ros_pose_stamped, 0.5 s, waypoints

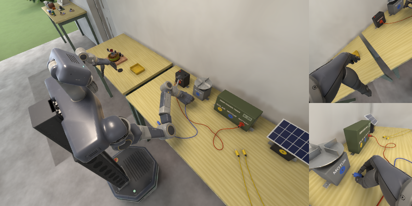R 656 -123 57, 60 7 -79, 11 -99 0, 2, tips 16 35 124, 16 59 125, 7 45 63, -10 43 56, -22 42 51. L 288 393 230, 0 0 -100, -100 0 0, 96, tips 15 12 123, 21 -106 124, 4 -106 125, -13 -107 122, -28 -104 102. Base. Camera 73 -593 925, 31 56 -77, 78 -61 -12
right_pose: {position: {x: 0.6555, y: -0.1231, z: 0.0570}, orientation: {x: -0.945, y: -0.054, z: -0.321, w: 0.018}}
right_gripper: {position: 0.0020}
right_thumb: {thumb_x: 0.0160, thumb_y: 0.0347, thumb_z: 0.1244}
right_index: {index_x: 0.0158, index_y: 0.0586, index_z: 0.1254}
right_middle: {middle_x: 0.0065, middle_y: 0.0447, middle_z: 0.0627}
right_ring: {ring_x: -0.0101, ring_y: 0.0434, ring_z: 0.0557}
right_little: {little_x: -0.0218, little_y: 0.0418, little_z: 0.0506}
left_pose: {position: {x: 0.2876, y: 0.3933, z: 0.2297}, orientation: {x: 0.707, y: -0.707, z: -0.001, w: 0.001}}
left_gripper: {position: 0.0960}
left_thumb: {thumb_x: 0.0150, thumb_y: 0.0120, thumb_z: 0.1231}
left_index: {index_x: 0.0211, index_y: -0.1057, index_z: 0.1242}
left_middle: {middle_x: 0.0040, middle_y: -0.1062, middle_z: 0.1253}
left_ring: {ring_x: -0.0125, ring_y: -0.1069, ring_z: 0.1215}
left_little: {little_x: -0.0281, little_y: -0.1044, little_z: 0.1022}
base: {forward: 0.0000, left: 0.0000, turn_left: 0.000}

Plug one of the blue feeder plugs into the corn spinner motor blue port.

right_pose: {position: {x: 0.6892, y: -0.1188, z: 0.0510}, orientation: {x: -0.948, y: 0.008, z: -0.320, w: -0.004}}
right_gripper: {position: 0.0000}
right_thumb: {thumb_x: 0.0181, thumb_y: 0.0482, thumb_z: 0.1199}
right_index: {index_x: 0.0178, index_y: 0.0461, index_z: 0.1209}
right_middle: {middle_x: 0.0065, middle_y: 0.0447, middle_z: 0.0630}
right_ring: {ring_x: -0.0102, ring_y: 0.0431, ring_z: 0.0556}
right_little: {little_x: -0.0211, little_y: 0.0410, little_z: 0.0513}
left_pose: {position: {x: 0.2876, y: 0.3933, z: 0.2297}, orientation: {x: 0.707, y: -0.707, z: 0.000, w: 0.001}}
base: {forward: 0.0002, left: 0.0000, turn_left: 0.001}
